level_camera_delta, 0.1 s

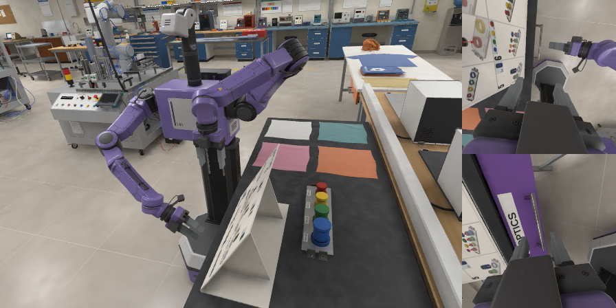R -182 769 744, 78 57 -24, -55 82 17, 45. L -99 479 786, 0 100 0, -93 0 36, 64. Base. Camera 1502, -4 50 87, 100 7 0

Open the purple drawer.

R505505498500500500500 L500500500 B500500500
